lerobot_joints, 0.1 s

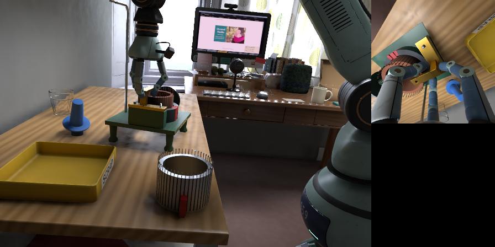R joints 19 19 85 4 66 -37, 487 -163 162, 0 -1 -100, 96 29 0, 30, tips 0 -23 146, 20 11 146, -20 11 146. Torso joints 151. Base. Camera 386 611 320, -2 -95 -30, -100 0 8
{"j1.pos": 18.7, "j2.pos": 19.0, "j3.pos": 84.7, "j4.pos": 3.6, "j5.pos": 65.5, "j6.pos": -36.9, "grip.pos": 21, "thumb_x.pos": 0.0, "thumb_y.pos": -23.4, "thumb_z.pos": 146.4, "index_x.pos": 19.6, "index_y.pos": 11.1, "index_z.pos": 146.3, "middle_x.pos": -19.7, "middle_y.pos": 11.3, "middle_z.pos": 146.0, "t1.pos": 150.9, "forward.pos": 0.0, "left.pos": 0.0, "turn_left.pos": 0.0}

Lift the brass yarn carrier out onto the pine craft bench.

{"j1.pos": 18.7, "j2.pos": 19.2, "j3.pos": 85.1, "j4.pos": 3.6, "j5.pos": 64.9, "j6.pos": -36.9, "grip.pos": 16, "thumb_x.pos": 0.0, "thumb_y.pos": -19.7, "thumb_z.pos": 147.2, "index_x.pos": 16.4, "index_y.pos": 9.1, "index_z.pos": 147.1, "middle_x.pos": -16.7, "middle_y.pos": 9.2, "middle_z.pos": 146.9, "t1.pos": 150.9, "forward.pos": -0.1, "left.pos": 0.0, "turn_left.pos": 0.0}
